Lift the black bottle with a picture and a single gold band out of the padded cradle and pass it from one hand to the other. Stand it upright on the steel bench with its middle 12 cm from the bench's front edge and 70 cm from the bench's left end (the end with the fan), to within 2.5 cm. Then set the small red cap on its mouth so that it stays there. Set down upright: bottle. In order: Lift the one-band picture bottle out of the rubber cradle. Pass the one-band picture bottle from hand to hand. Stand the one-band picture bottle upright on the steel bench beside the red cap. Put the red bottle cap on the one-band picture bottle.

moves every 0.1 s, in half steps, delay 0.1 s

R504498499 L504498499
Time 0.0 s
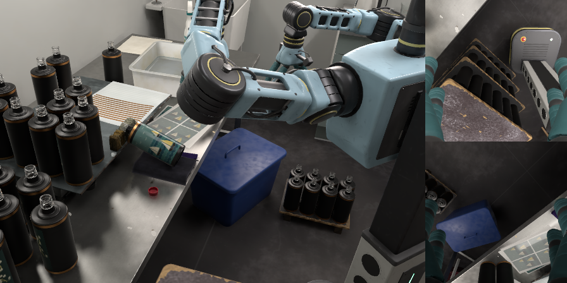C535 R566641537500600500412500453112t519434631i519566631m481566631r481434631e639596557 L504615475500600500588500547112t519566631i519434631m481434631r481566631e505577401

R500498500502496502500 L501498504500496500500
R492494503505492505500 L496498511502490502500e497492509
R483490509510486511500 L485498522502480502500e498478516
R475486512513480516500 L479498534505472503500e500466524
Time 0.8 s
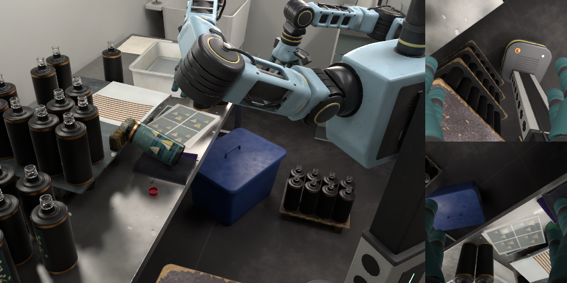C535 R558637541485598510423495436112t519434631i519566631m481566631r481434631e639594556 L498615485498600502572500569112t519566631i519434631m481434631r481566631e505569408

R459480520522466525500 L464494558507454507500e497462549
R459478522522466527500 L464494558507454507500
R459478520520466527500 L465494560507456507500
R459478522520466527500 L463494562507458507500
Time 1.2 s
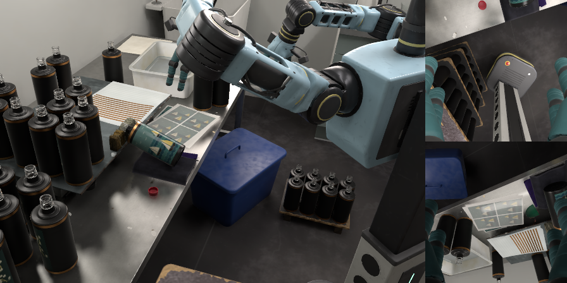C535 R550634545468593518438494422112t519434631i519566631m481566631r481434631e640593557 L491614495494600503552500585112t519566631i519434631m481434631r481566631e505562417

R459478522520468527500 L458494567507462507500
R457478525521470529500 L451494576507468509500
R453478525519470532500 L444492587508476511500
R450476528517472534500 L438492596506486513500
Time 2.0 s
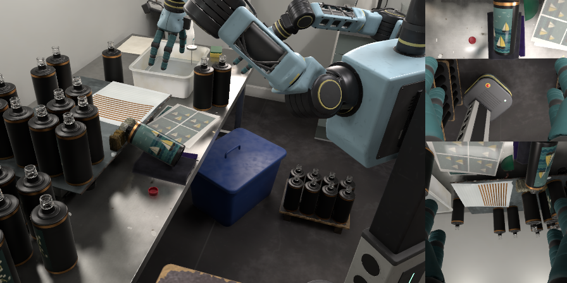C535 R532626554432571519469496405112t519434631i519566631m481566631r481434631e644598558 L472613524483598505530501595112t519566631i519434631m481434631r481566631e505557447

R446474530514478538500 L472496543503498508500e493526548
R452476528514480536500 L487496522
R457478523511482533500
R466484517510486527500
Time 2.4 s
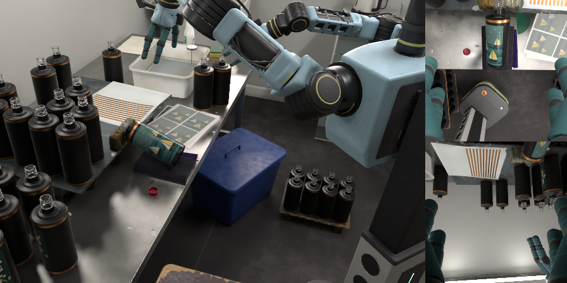C535 R522622559417555514482499402112t519434631i519566631m481566631r481434631e644602558 L468612529480598506529501596112t519566631i519434631m481434631r481566631e504560453

R478488513507490519500 L502498500502500502500
hold
hold
hold
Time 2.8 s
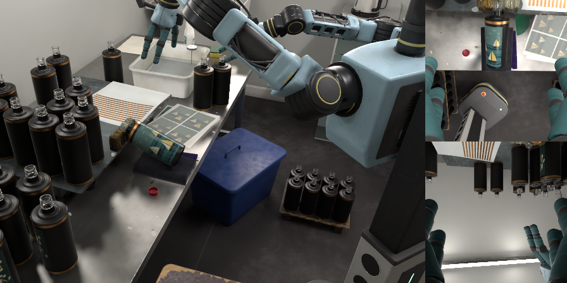C535 R519620561413547512486501401112t519434631i519566631m481566631r481434631e643604558 L468612530479598506529500596112t519566631i519434631m481434631r481566631e504560453

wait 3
L506498497
R506498497 L506496497
hold
L506496497
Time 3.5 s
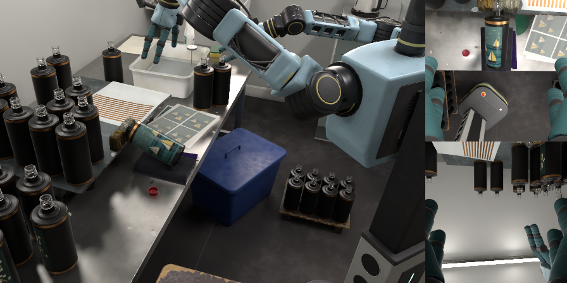C535 R519620560413547512486500401112t519434631i519566631m481566631r481434631e643604558 L468612529479598507529500596112t519566631i519434631m481434631r481566631e504560453

hold
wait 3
R504504497 L504504497
R504512497e500510500 L504512497e501516506
R504524497e500522500 L504524497e501530506
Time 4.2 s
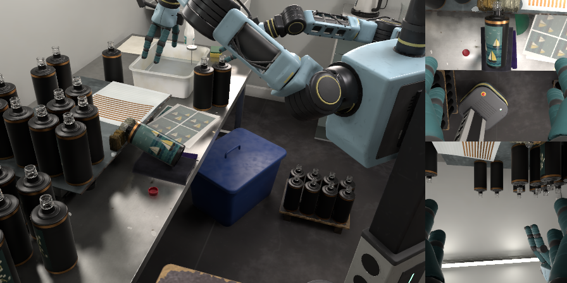C535 R519620560413547512486500401112t519434631i519566631m481566631r481434631e643604558 L469612529479598507529500596112t519566631i519434631m481434631r481566631e504560452

R504536499e498536500 L504536499e501544508
R504546499e498548500 L502546500e501550506
R504558499e500556500 L502558500e499556506
R504564499e500562498 L504564497e499558504
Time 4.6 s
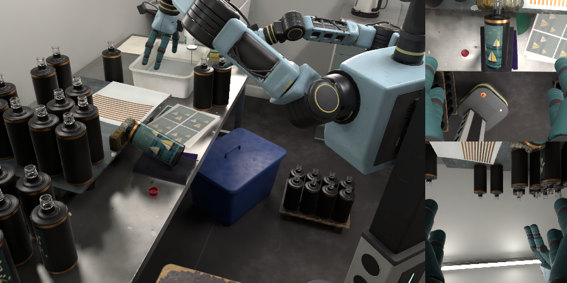C535 R519627560413547512486500401112t519434631i519566631m481566631r481434631e644611558 L468619529479598507529500596112t519566631i519434631m481434631r481566631e504568453

R504564499e498562498 L504564497e499560504
R504558499e498558498 L504558497e499558506
R504554497e498556498 L504552497e501556506
R504552497e498554498 L504552499e501556506
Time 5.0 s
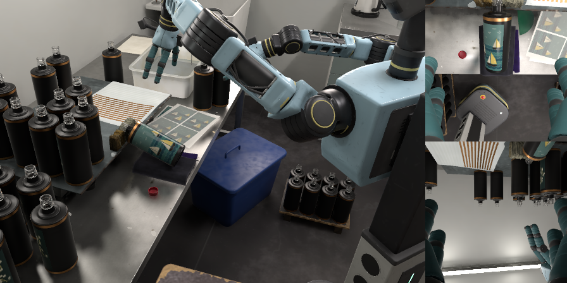C535 R519638560413547512486500401112t519434631i519566631m481566631r481434631e644621558 L468630529479598507530500596112t519566631i519434631m481434631r481566631e504578452

R504554497e498556498 L504552499e501556506
R502552500e498554498 L504552499e501556506
R502554500e498556498 L504552497e501556506
R502554500e498556498 L504554497e501558506
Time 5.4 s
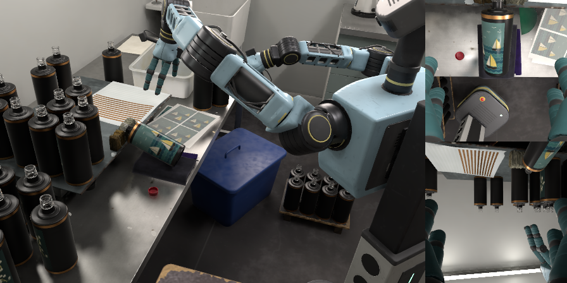C535 R519647560413547512486500401112t519434631i519566631m481566631r481434631e644630558 L469639529479598507529500596112t519566631i519434631m481434631r481566631e504587452

R504556497e498558500 L504556497e499560506
R504554497e498556500 L502554500e499560506
R504554499e498556500 L502554500e499558506
R504554499e498556500 L502554500e501556506
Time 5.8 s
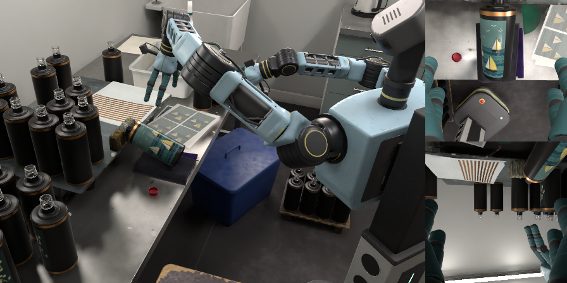C535 R519656560413547512486500401112t519434631i519566631m481566631r481434631e644640558 L469648529479598507529500596112t519566631i519434631m481434631r481566631e504596452

R504554499e498556500 L504554497e501556506
R504554497e498556498 L504552497e501558506
R502554498e498558498 L504552497e501558504
R502554500e498558498 L504554499e499558506
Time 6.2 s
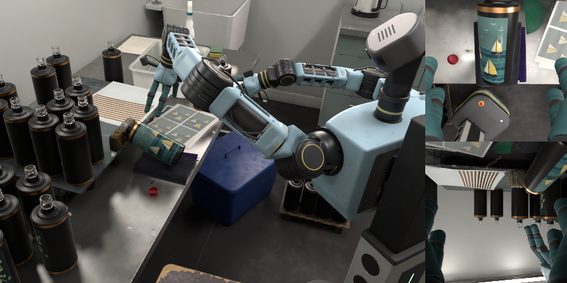C535 R519666560413547512486500401112t519434631i519566631m481566631r481434631e644649558 L469658529479598507529500596112t519566631i519434631m481434631r481566631e504606452

R502554500e498556498 L504554499e499556506
R504550499e498552500 L502550500e501554506
R504550499e498552500 L502550498e501554506
R504548497e498552500 L502548498e501556506
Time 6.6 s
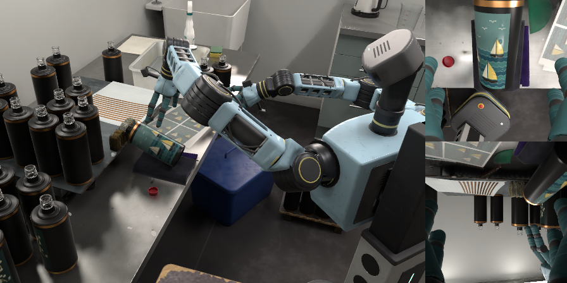C535 R519675560413547512486500401112t519434631i519566631m481566631r481434631e644658558 L469667529479598507529500596112t519566631i519434631m481434631r481566631e504615452

R502546498e498552500 L504546497e501556506
R502538498e498546500 L504536499e503550506
R502526500e498532500 L504524499e501536506
L504512499
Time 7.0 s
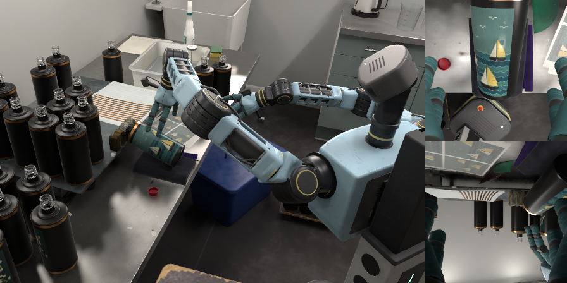C535 R519682560413547512486500401112t519434631i519566631m481566631r481434631e643666558 L469674529479598507529500596112t519566631i519434631m481434631r481566631e504623453

hold
hold
hold
L498518502t500495500i500505500m500505500r500495500
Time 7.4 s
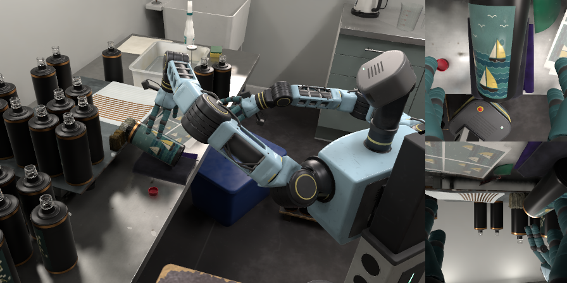C535 R519683560413547512486500401112t519434631i519566631m481566631r481434631e643666558 L469675529479598507529500596112t519566631i519434631m481434631r481566631e504624452

L493538505
L485568508500502502500t500495500i500505500m500505500r500495500
L481588509t500499500i500501500m500501500r500499500
L479598507t500490502i500515503m500515503r500485503
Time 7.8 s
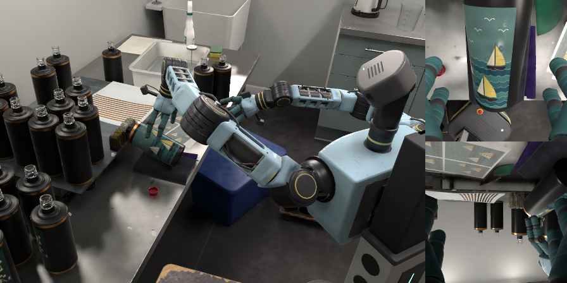C535 R519683560413547512486500401112t519434631i519566631m481566631r481434631e643666558 L466685531479598506530500595105t519560631i519439631m481439631r481561631e503626454

L481594507t500496500i500504500m500504500r500496500
L484576504t500497499i500503499m500503499r500497499
L490554501t500499499i500500498m500500498r500500498
L496530501t500497499i500502499m500502499r500498499
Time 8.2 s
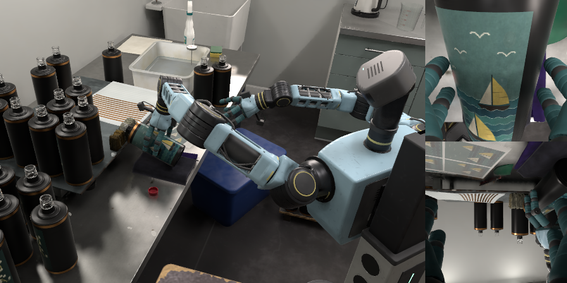C535 R519683560413547512486500401112t519434631i519566631m481566631r481434631e643666558 L463699532479598506530500595094t519555631i519445631m481445631r481555631e501631457

Lt500495500i500504500m500504500r500496500
Lt500495500i500505500m500505500r500495500
Lt500495500i500505500m500505500r500495500
Lt500495500i500505500m500505500r500495500
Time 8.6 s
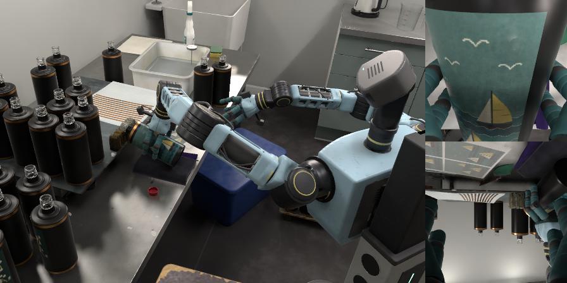C535 R519683560413547512486500401112t519434631i519566631m481566631r481434631e644666558 L463700532479597507530500595083t519549631i519450631m481450631r481550631e501632457

Lt500495500i500505500m500505500r500495500
Lt500500501i500505500m500501500r500499500
Lt500487500i500520500m500520500r500480500
Lt500472497i500540494m500541494r500459494
Lt500461491i500555483m500556483r500444483
Lt500463492
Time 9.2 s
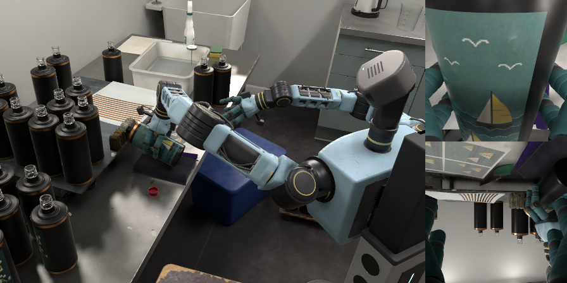C535 R519683560413547512486500401112t519434631i519566631m481566631r481434631e644666558 L463701532479597507530500595074t519544631i519454631m481454631r481545631e501632457

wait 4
L504494497
hold
hold
hold
L504480499502502502500
L504464499507506505500
L506442499511512508500
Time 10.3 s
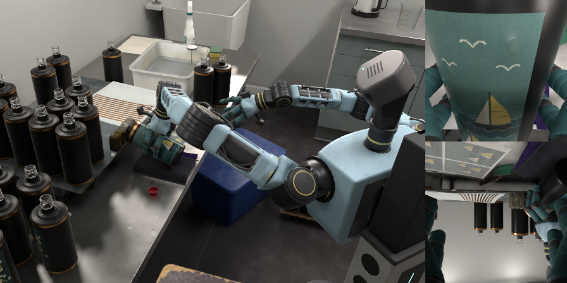C535 R519683560413547512486500401112t519434631i519566631m481566631r481434631e644666558 L463700532479597507531500595073t519544631i519454631m481454631r481545631e501631456

L508430499516516510500
L513426504518522511500
L518436509522526513500e493494453
L523454517524530515500
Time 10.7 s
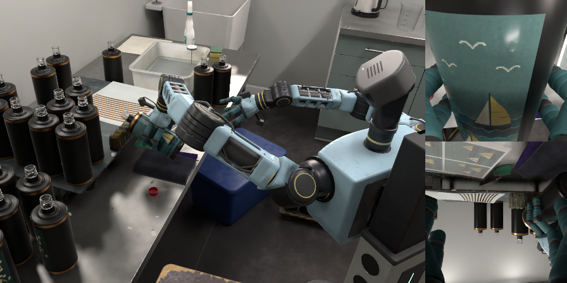C535 R519683560413547512486500401112t519434631i519566631m481566631r481434631e644666558 L464689532474595518540493591073t519544631i519454631m481454631r481545631e501628448

L527470520529532516500
L530482524531532518500
L532486525531534518500
L532488527531534518500
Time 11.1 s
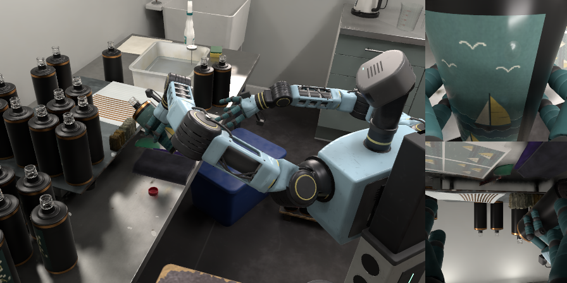C535 R519683560413547512486500401112t519434631i519566631m481566631r481434631e644666558 L467685537471588539557484580073t519544631i519454631m481454631r481545631e499630439

L532490527531534518500
L530490528531534518500
L532490527531534516500
L530490528531534516500
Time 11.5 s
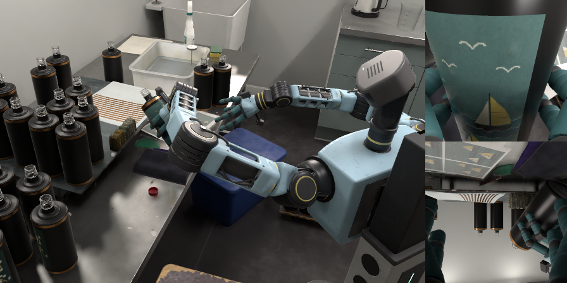C535 R519683560413547512486500401112t519434631i519566631m481566631r481434631e644666558 L472683542472576559574478564073t519544631i519454631m481454631r481545631e497633433

L530490528531534518500
L530492528531534518500
L530494528531536518500
L532500527531536518500
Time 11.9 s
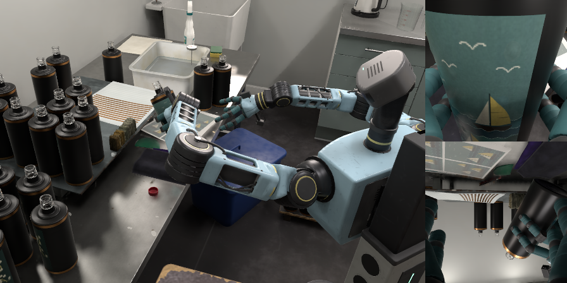C535 R519683560413547512486500401112t519434631i519566631m481566631r481434631e644666558 L477682548479562576587476544073t519544631i519454631m481454631r481545631e495638430

L531504530531534518500
L533512531531534518500
L533516531531534518500
L535520533529536518500
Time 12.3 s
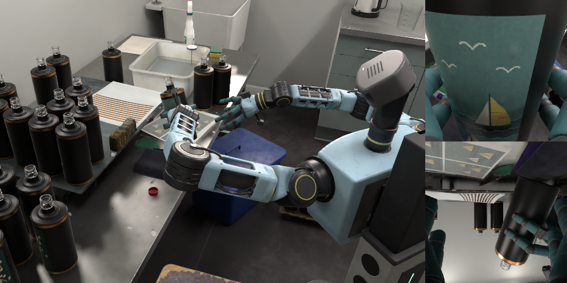C535 R519683560413547512486500401112t519434631i519566631m481566631r481434631e644666558 L482683554490545589596480521073t519544631i519454631m481454631r481545631e494642430

L536522535531534518500e504480550
L534522535531534518500e506476564
L532522536531532518500
L531520532529532516500
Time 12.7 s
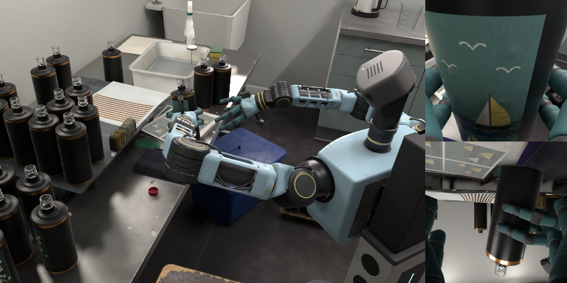C535 R519683560413547512486500401112t519434631i519566631m481566631r481434631e644666558 L488687560505528596599488499073t518544631i519454631m481454631r481545631e494640438

L531520530527530516500
L526516524522526513500
L521512519516520510500
L514504512509512507500
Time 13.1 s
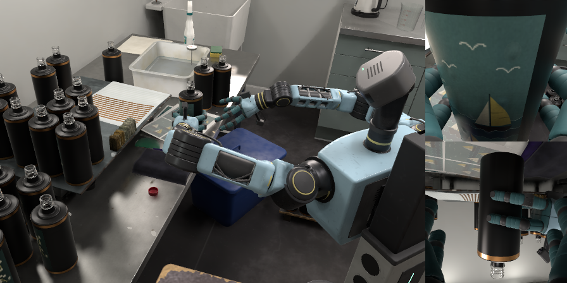C535 R519683560413547512486500401112t519434631i519566631m481566631r481434631e644666558 L492690565519515597598498481073t518544631i519454631m481454631r481545631e494642447

hold
hold
R504498497
hold
hold
